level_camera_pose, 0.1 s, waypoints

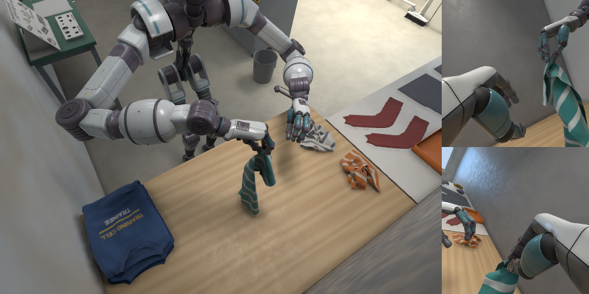R 142 773 517, 44 89 -8, 88 -45 -16, 0, tips 21 44 154, 30 61 154, 7 61 153. L 289 898 660, -25 62 -74, -18 72 67, 45, tips 22 -25 153, 30 -90 155, 6 -90 154. Base. Camera 1971, 0 83 56, 100 0 0
R535693379544589492588455484000t500500500i500500500m500500500 L572724415475562426482572567045t500500500i500500500m500500500 B500500500

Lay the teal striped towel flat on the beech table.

Rt504532487i499481492m500494497 L567725409477553418467575558044
